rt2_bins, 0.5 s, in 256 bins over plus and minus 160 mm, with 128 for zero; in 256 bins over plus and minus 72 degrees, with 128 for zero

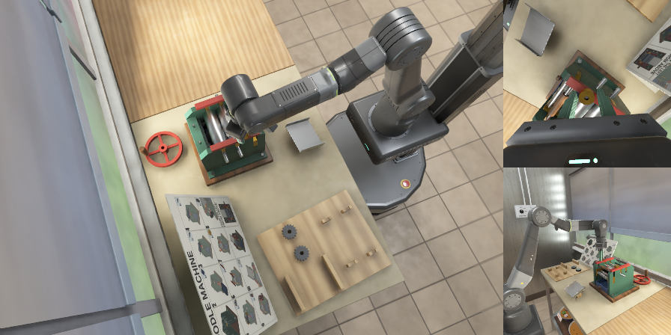R 621 -43 207, 0 0 -100, 75 66 0, 37. Base. Camera 729 362 1144, -9 -30 -95, -93 37 -3

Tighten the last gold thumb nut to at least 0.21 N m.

0 128 128 128 128 128 129 255 128 128 128
